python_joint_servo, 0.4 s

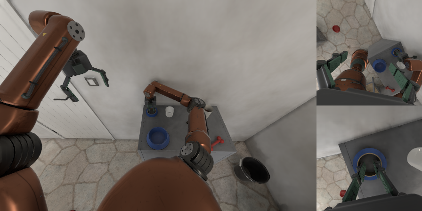R joints 40 68 -28 88 -110 95 -116, 557 -435 30, 6 -6 -100, -71 -70 0, 28. L joints 124 18 -62 50 110 -115 67, 576 -92 469, 0 0 -100, 0 -100 0, 138. Torso joints 427. Camera 72 -55 825, 47 -45 -76, -69 -72 0
right.servo_j([0.695, 1.183, -0.493, 1.528, -1.920, 1.664, -2.018])
right.gripper.move(0.028)
left.servo_j([2.172, 0.322, -1.081, 0.874, 1.915, -2.012, 1.166])
left.gripper.move(0.138)
torso.move(0.427)

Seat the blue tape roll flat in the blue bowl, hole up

right.servo_j([0.692, 1.183, -0.495, 1.532, -1.922, 1.659, -2.014])
